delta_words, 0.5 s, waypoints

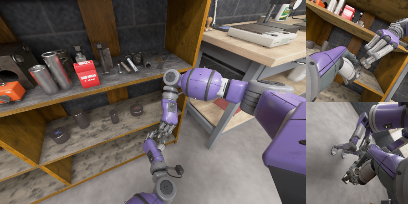R 47 459 327, -33 94 -7, 13 -2 -99, 16, tips 15 24 124, 16 67 125, 6 43 65, -10 42 57. L 31 498 326, 37 33 87, 81 35 -48, 12, tips 15 -32 123, 23 -59 125, 6 -59 124, -10 -43 56. Head -36 42. Camera 1083, 0 67 74, 100 0 0

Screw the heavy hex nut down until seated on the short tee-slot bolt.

R right 1 up 1 away 2 tipaway 21 ccw 58 tipleft 4 close 14t501512497i502489497m500501499r500501499 L left 1 up 1 near 1 close 12t503475490i499511496m500510495r500500500
